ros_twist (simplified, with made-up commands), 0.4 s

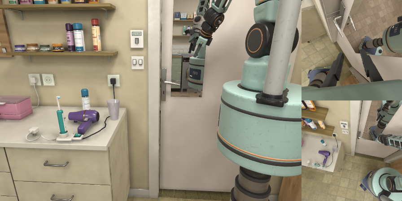R 430 -246 349, 49 -25 -84, 20 -90 39, 41. Camera -81 841 456, 58 -75 -31, -79 -61 0

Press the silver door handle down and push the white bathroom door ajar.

twist: {linear: {x: 0.042, y: 0.036, z: -0.026}, angular: {x: -0.21, y: 0.03, z: 0.03}}
gripper: {position: 0.041}
